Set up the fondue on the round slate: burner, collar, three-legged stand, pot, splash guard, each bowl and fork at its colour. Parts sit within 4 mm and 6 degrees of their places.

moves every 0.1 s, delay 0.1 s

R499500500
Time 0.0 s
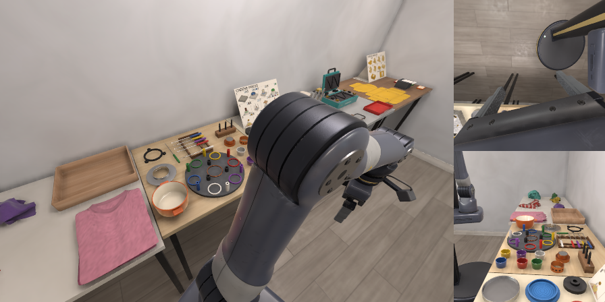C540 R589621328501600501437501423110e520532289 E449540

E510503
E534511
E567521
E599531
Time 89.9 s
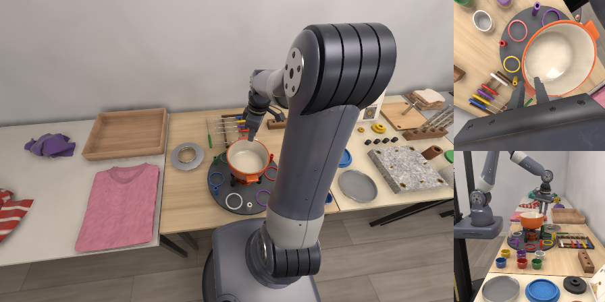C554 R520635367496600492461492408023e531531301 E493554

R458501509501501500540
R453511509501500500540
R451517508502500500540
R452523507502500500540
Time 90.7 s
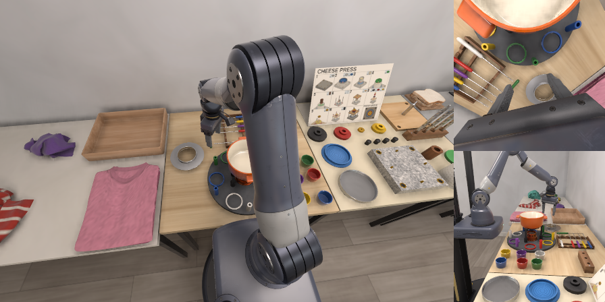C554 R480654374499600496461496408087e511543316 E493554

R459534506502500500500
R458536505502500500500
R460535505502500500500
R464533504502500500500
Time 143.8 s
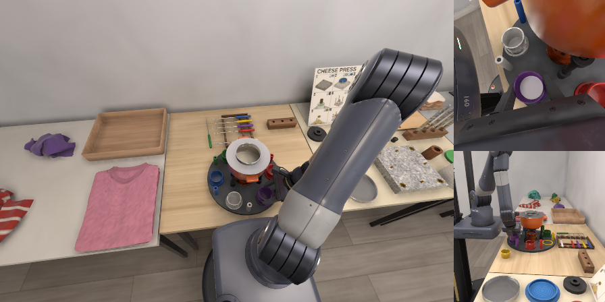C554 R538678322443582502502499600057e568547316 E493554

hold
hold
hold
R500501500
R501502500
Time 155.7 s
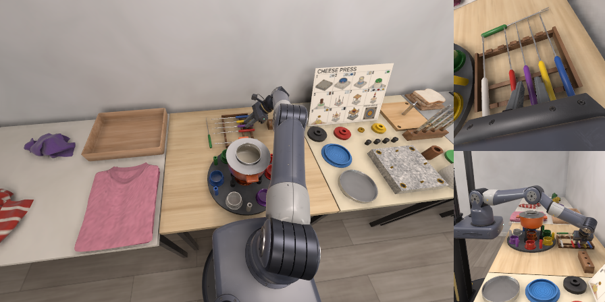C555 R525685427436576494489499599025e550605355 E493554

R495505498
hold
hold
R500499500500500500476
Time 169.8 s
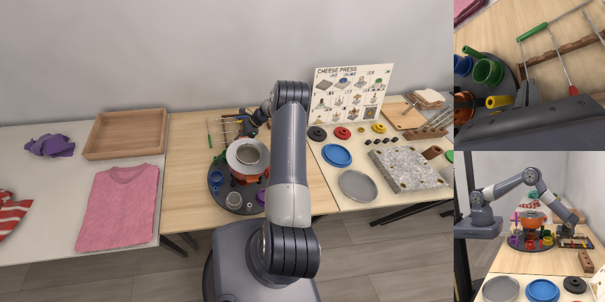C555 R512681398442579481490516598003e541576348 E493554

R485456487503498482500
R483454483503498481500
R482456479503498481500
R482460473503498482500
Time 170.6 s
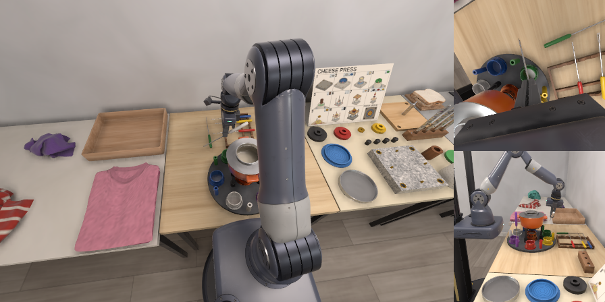C554 R496646373498599489493511599003e519540316 E493554

R491476453503498481500
R496478450504498481500
R501481449504498482500
R508485448503498482500
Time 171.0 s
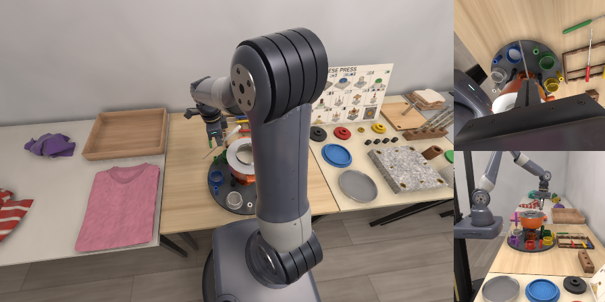C554 R494638354523597495492507599003e515532298 E493554

R515490447503498481500
R522495448503499481500
R528499449504499481500
R533504453504499481500
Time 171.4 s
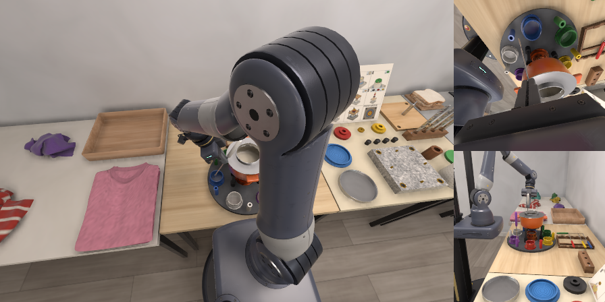C554 R502636331549587501492504600003e516528286 E493554

R536508457504499481500
R536511462504499482500
R535511467503498484500
R528509476502499488500
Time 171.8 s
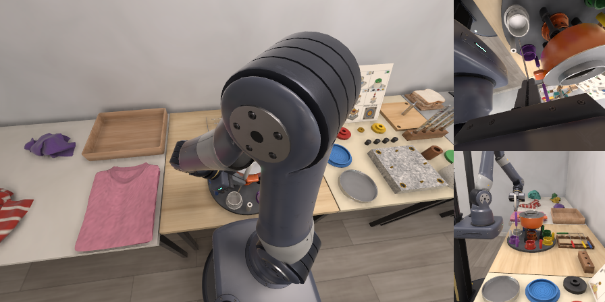C554 R517640315570571507490500599003e513528283 E493554

R520507483502500491500
R511504491501500495500
R504501497
hold
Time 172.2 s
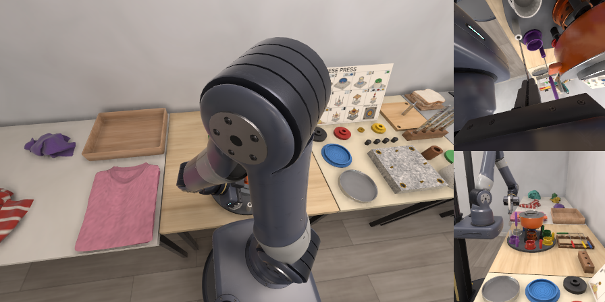C554 R522642310576565509489499599003e509529283 E493554

hold
hold
hold
R501501500
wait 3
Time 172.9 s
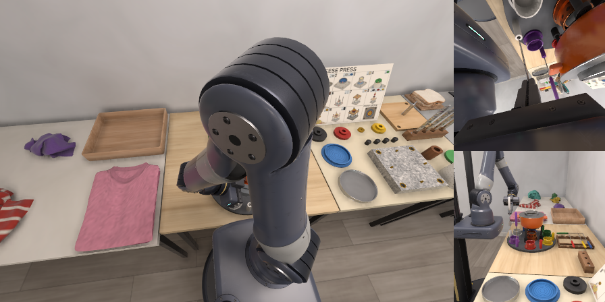C554 R522642310576565509489499599003e509529284 E493554

R501500501
R501501501
R501502500
R501502499
R501502500
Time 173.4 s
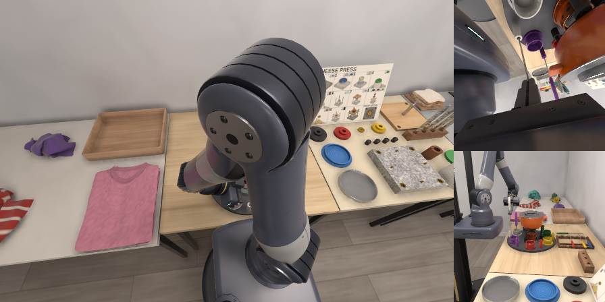C554 R523643310576565509489499599003e508530284 E493554

R501502500
R501502500
R501502500
R501503500
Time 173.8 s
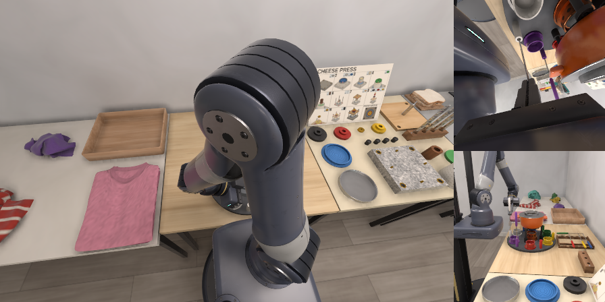C554 R523644310576565509489499599003e507530285 E493554

R501504500
R501504500
hold
hold
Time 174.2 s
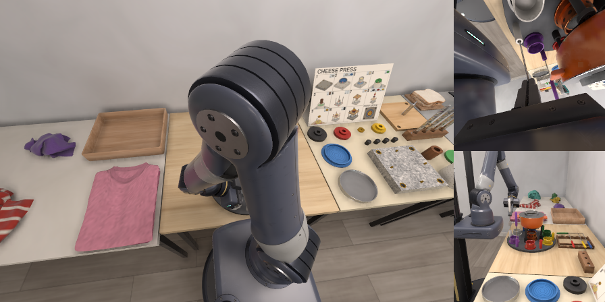C554 R523646310576565509489499599003e506531286 E493554

R501512499
R501524499
R500526500
R500521500
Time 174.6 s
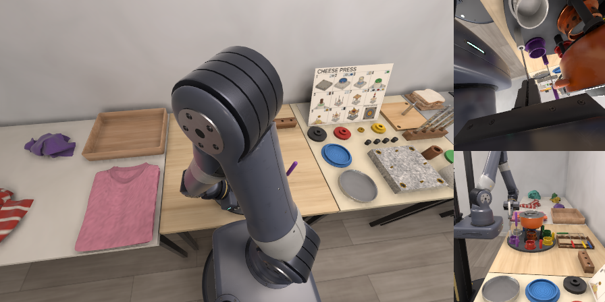C554 R523654310576564509489499599002e498535291 E493554

R501513500
R501507500
R501502500
hold
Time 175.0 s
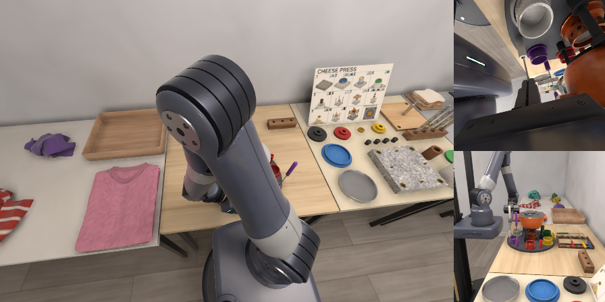C554 R522657310576564509489499599002e494538294 E493554

hold
R501500500500500500500
hold
hold
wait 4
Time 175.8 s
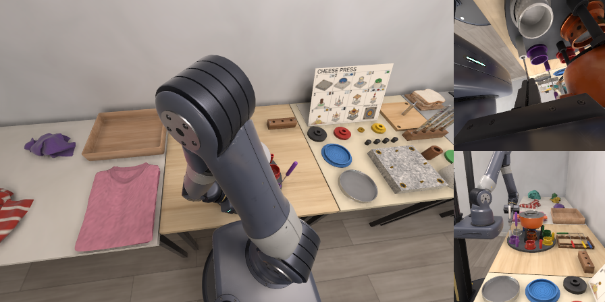C554 R522657310576564509489499599003e494538294 E493554

hold
R501500500500500500527
hold
hold
hold
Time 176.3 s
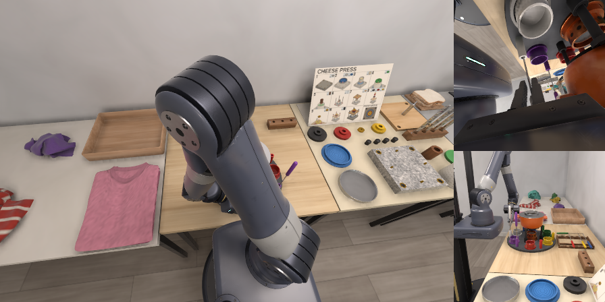C554 R522657310576564509489499599022e494538294 E493554

hold
hold
hold
hold
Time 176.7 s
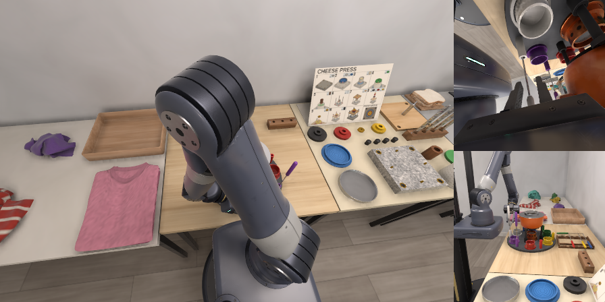C554 R522657310576564509489499599030e494538294 E493554

hold
hold
R493495499499500503500
R483492500499500505500
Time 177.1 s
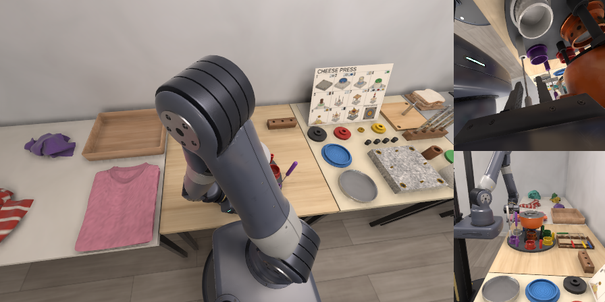C554 R520656310574566508489500599030e495537293 E493554

R475491507499500508500
R469492515498500510500
R466494524497500513500
R464497532497500515494
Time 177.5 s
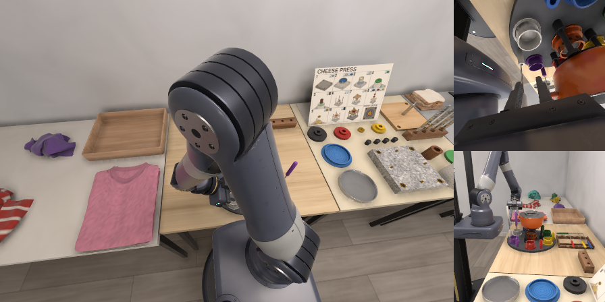C554 R506653318562578506489501599030e501534290 E493554

R466498539497500516500
R471499542497499516500
R477499548497499517500
R484500551497500518500
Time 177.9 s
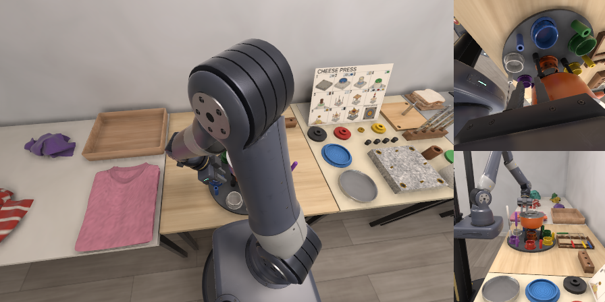C554 R495652335544590503488503599024e505534296 E493554

R491501553496500519500
R498502553497500518500
R505503555497501519500
R510504551497501518500
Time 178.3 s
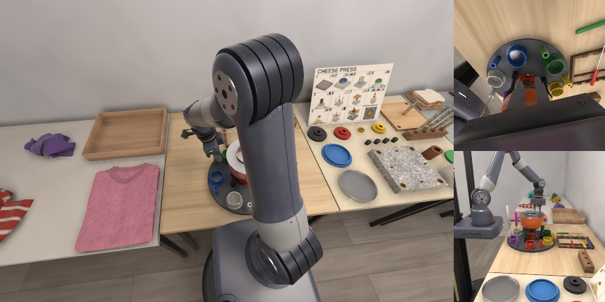C554 R493653358518598497488505599024e512537307 E493554

R515506551497500519500
R517507548497500518500
R521509548498500518500
R524512545498501518500
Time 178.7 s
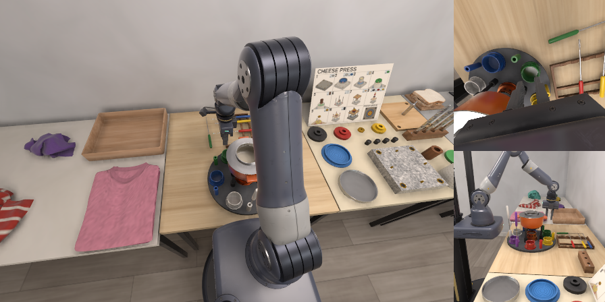C554 R502657382488599493487506599024e521544321 E493554

R526515542499501518500
R528518541499501518500
R528520538500501517500
R529522536500501517500
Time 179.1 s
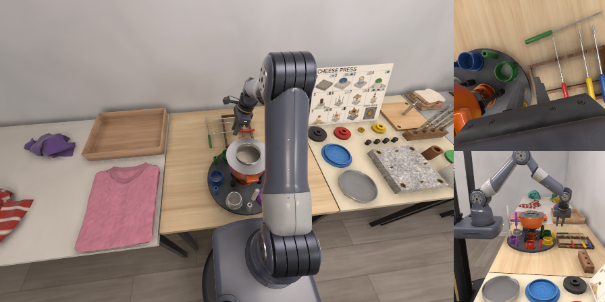C554 R513664398465593492487504599024e534558337 E493554

R529523533500502516500
R529523531501502515500
R526521528501501513500
R523519524501501511500
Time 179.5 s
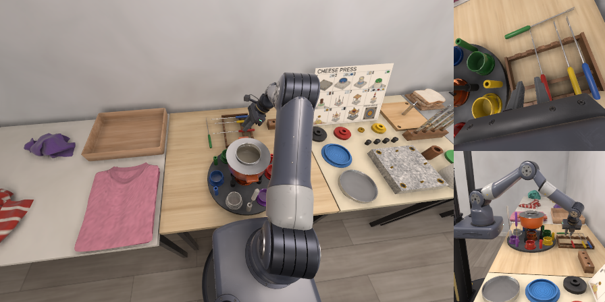C554 R525674413445583493488501599024e547578348 E493554

R519516518501501509500
R514511513501501507500
R508506507500501504500
hold
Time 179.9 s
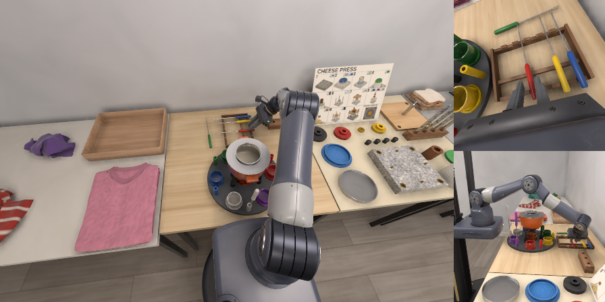C555 R531679419436577494489499599024e553591352 E493554

hold
hold
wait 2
R499498499
hold
